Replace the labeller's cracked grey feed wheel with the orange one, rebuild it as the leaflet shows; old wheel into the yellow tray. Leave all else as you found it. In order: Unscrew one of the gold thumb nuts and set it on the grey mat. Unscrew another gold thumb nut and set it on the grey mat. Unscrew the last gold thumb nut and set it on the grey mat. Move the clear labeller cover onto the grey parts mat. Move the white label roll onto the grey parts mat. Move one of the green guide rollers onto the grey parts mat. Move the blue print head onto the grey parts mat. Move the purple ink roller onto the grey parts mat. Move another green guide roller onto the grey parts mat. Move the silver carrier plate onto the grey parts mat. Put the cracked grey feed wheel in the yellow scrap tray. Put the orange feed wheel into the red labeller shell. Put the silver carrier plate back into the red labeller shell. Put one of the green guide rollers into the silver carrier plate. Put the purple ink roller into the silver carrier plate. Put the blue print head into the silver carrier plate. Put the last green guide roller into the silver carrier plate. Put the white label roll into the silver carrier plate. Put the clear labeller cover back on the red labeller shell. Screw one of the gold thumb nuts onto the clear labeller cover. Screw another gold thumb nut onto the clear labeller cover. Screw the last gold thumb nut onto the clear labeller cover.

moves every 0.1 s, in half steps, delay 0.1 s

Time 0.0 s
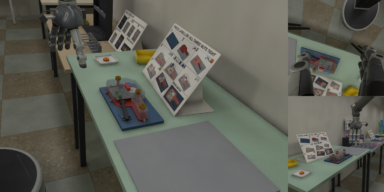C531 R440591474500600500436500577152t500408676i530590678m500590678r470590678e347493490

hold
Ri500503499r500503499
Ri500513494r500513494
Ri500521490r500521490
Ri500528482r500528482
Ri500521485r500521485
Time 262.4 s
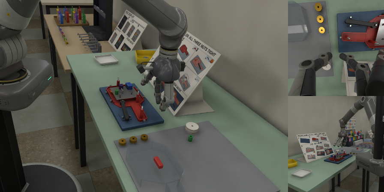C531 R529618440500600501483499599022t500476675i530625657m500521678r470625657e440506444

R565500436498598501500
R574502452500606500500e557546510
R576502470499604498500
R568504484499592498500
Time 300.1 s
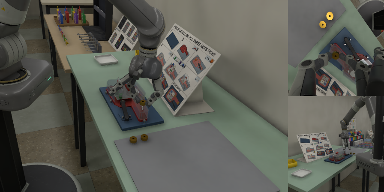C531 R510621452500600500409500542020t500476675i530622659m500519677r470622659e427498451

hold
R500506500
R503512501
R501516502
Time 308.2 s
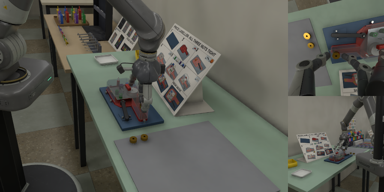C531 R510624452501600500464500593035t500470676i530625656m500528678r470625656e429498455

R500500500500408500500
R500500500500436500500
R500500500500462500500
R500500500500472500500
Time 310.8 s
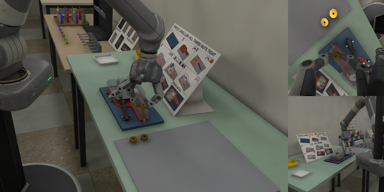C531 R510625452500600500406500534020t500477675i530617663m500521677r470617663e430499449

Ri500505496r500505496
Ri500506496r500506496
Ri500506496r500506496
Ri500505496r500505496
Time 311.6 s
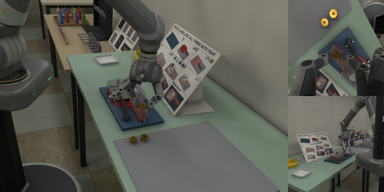C531 R510625452500600500406500534020t500477675i530619662m500520678r470622660e430499449

hold
hold
R500500500500544500500i500507494r500503497
R500500500500588500500
R500500500500602500500
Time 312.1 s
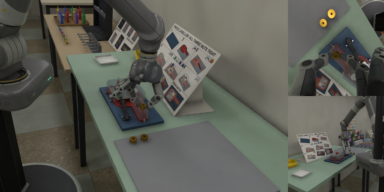C531 R510625452500600500416500555020t500477675i530620661m500520678r470624657e430499451

R500500500500602500500i500504496
R500500500500602500500
R500500500500602500500
R500500500500600500500
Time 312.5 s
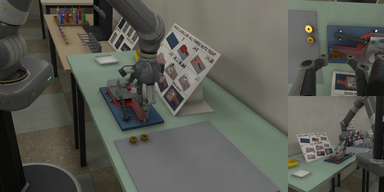C531 R510625452500600500481500598020t500477675i530624658m500520678r470626655e430499454

R500500500500600500500
R500500500500602500500
R500500500500602500500
R500500500500600500500
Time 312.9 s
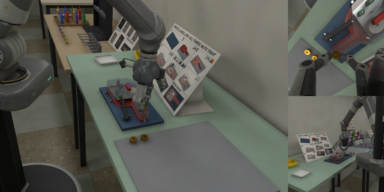C531 R510625452500600500557500582020t500477675i530623659m500520678r470626655e430499458

R500500500500600500500
R500500500500600500500
R500500500500602500500
R500500500500602500500
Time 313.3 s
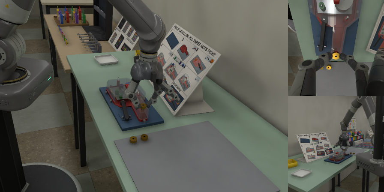C531 R511626452500600500598500518020t500477675i530623659m500520678r470626655e431499462

R500500500500600500500
R500500500500600500500
R500500500500602500500
R500500500500602500500
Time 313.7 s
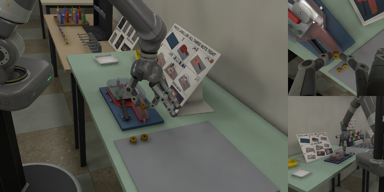C531 R511626452500600500582500442020t500477675i530623659m500520678r470626655e431500466

R499500498500602500500e501504528
R500500500500604500500
R500500500500604500500
R500500500500604500500
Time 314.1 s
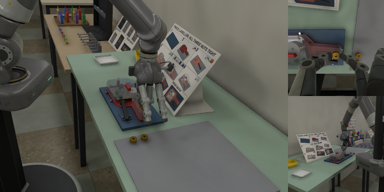C531 R510626452500600500514500401020t500477675i530623659m500520678r470626655e432501472

R500500500500606500500
R500500500500606500500
R500500500500606500500
R500500500500608500500
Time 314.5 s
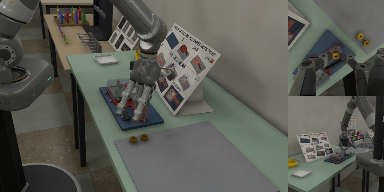C531 R510626452500600501437501423020t500477675i530623659m500520678r470626655e432502479

R500500500498610501500
R498500501498610501500
R500500500500612500500e508522552
R500498500500612500500
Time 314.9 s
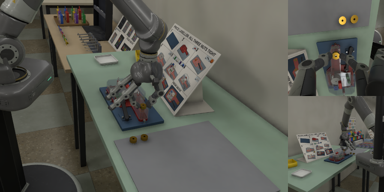C531 R510626452500600500400500498020t500477675i530623659m500520678r470626655e434506489

R500500500500606500500
R500500500500584500500
R500498500500558500500
R500500500500548500500e507522533
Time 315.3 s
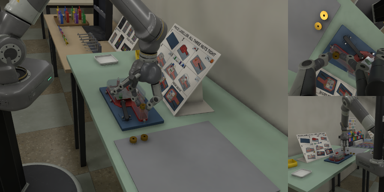C531 R510626452500600500424500565020t500477675i530623659m500520678r470626655e436511499

R500502500498544501500e516548561
R500500500500540500500e522570581
R501498502500524500500
R500500500500508500500e507518517
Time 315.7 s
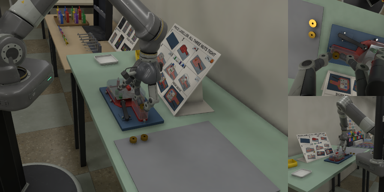C531 R510626452500600500449500586020t500477675i530623659m500520678r470626655e439522511

Re501506504
hold
Rt500506498m500491497
R500498500500498500500t500502499i500501499m500497499e503506505
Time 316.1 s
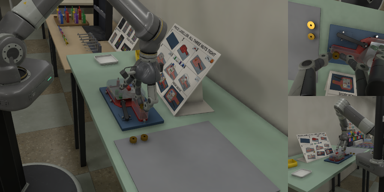C531 R510626452500600500450500587020t500477675i530623659m500520678r470626655e439523512

R500498500500496500500t500499500i500501500m500501500e504510509
R500500500500494500500t500498500m500502500
R499500498500490500500t500497500i500501499m500503500
R499500498500476500500t500496500i500500501m500504500
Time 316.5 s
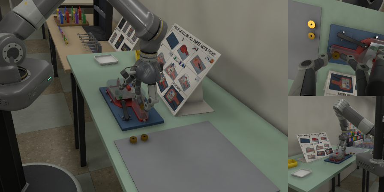C531 R510626452500600500447500584024t500475675i530622659m500522678r470626655e439524513

R500500500500460500500t500495500i500501499m500505500r500499501
R500496500500430500500i500501499
R500494500500402500500m500503500
R499494498500390500500i500504497r500499501
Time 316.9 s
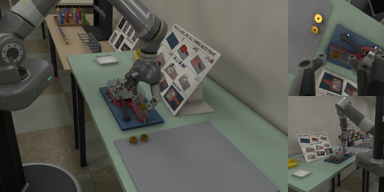C531 R510625452500600500416500554033t500471676i530621660m500527678r470625656e437516505

R500498500500388500500i500504496
R500500500500388500500i500503497
R500498500500388500500
R499498498500388500500
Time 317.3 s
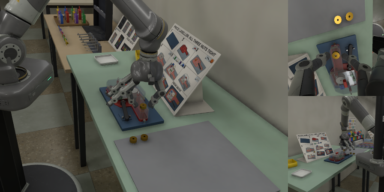C531 R510625452500600500405500469035t500470676i530625657m500528678r470625656e434507492

R500500500500388500500
R500500500500388500500
R500498500502390499500
R500498500502392499500
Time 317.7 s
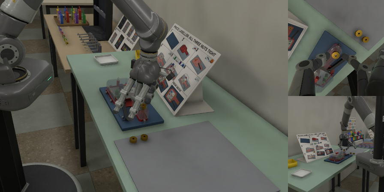C531 R511625452500600500463500407035t500470676i530625657m500528678r470625656e432503481

R499500498500392500500
R500500500500394500500
R500500500500394500500
R499500498500396500500
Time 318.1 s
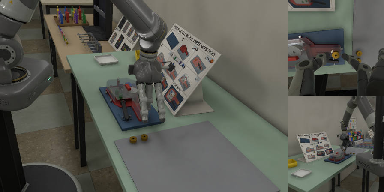C531 R511625452500600500545500411035t500470676i530625657m500528678r470625657e431500473

R498500501500398500500
R500500500500398500500
R500500500500398500500
R500498500500398500500
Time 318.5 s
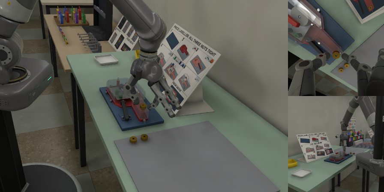C531 R510625452500600500596499471035t500470676i530625657m500528678r470625657e430499467

R499498498500398500500
R499500498501400502500
R500500500501400502500e501500487
R500500500500398500500
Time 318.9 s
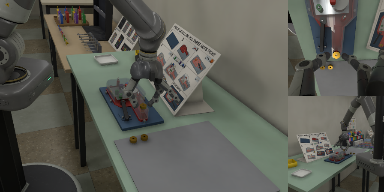C531 R510625452500600500588500548035t500470676i530625657m500528678r470625657e430499463

R500500500500398500500
R500500500500398500500
R500500500500398500500
R500500500500398500500
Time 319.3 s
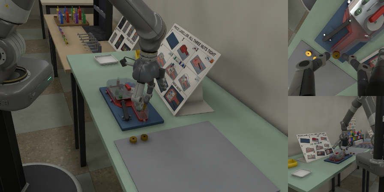C531 R510625452500600500526500597035t500470676i530625657m500528678r470625657e430499459

R500500500500400500500
R502502499500400500500
R499502498500398500500
R500500500500398500500
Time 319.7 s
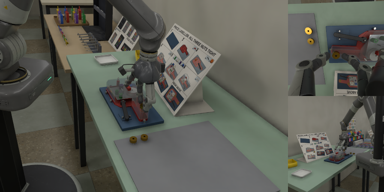C531 R510625452500600500449500586035t500470676i530625657m500528678r470625657e430499455

R500500500500412500500
R500500500500452500500
R500500500500486500500
hold
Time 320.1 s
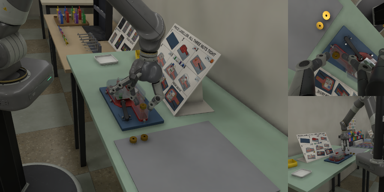C531 R510625452500600500413500549035t500470676i530625657m500528678r470625657e430499452

hold
R500502500t500504500m500495500
R501504502
Rt500504500m500495500
Rt500504500m500495500
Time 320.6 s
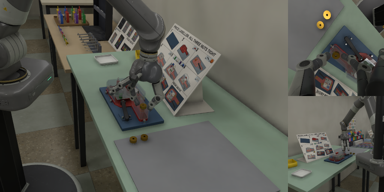C531 R511625452500600500413500549028t500473675i530625657m500524678r470625657e430499452

Rt500504500m500495500
Rt500504500
Rt500501501m500500499
Rt500502499i500499501m500494498r500499502
Rt500505498i500493506m500489496r500495504
Rt500508497m500485495r500493506
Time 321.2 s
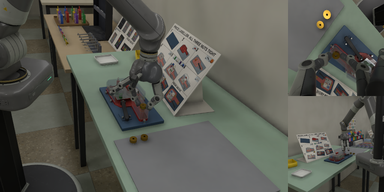C531 R511625452500600500413500549022t500476676i530623658m500521678r470624658e430499452

Ri500493506r500492506
Ri500492506r500492506
Ri500505495r500505496
Ri500505496r500505496
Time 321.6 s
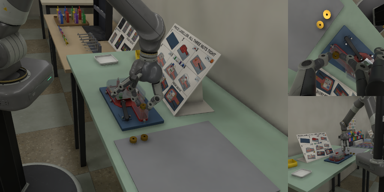C531 R511625452500600500413500549021t500476675i530615665m500520678r470616664e430499452

Ri500505496
Ri500504496r500504496
Ri500505496r500503498
Ri500504496r500502499
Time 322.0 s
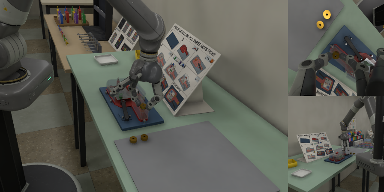C531 R511625452500600500413500549021t500476675i530623658m500520678r470623658e430499452

Ri500501499r500501499
hold
hold
hold
